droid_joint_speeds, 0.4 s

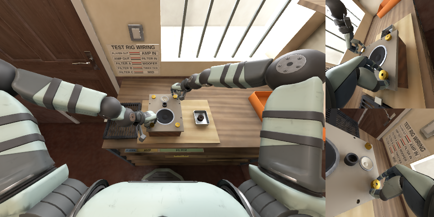R joints 124 17 31 94 9 -6 -49, 575 -77 125, 1 0 -100, 75 66 1, 16, tips 13 19 104, 13 60 105, 5 36 58, -9 34 52. L joints 129 30 46 138 29 21 -40, 381 58 122, 0 1 -100, -71 71 1, 15, tips 13 -21 104, 14 -59 106, 6 -38 53, -9 -36 47. Torso joints 753. Base. Head 0 55. Camera 126 0 636, 57 0 -82, 0 -100 0

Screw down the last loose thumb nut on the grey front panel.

[-0.24, -0.06, -0.15, -0.65, -0.60, -1.17, -1.01, 0.80, 0.000, 0.000, 0.000, 0.000, 0.000, 0.000, 0.000, 0.000, 0.004, 0.000, 0.001, 0.003, 0.27, -1.04, 0.16, 0.07, 0.86, 0.11, 2.62, 0.80, 0.000, 0.000, 0.000, 0.000, 0.000, 0.000, 0.000, 0.003, 0.013, 0.000, 0.003, 0.010, 0.002, 0.000, 0.000, 0.000, 0.00, 0.00]
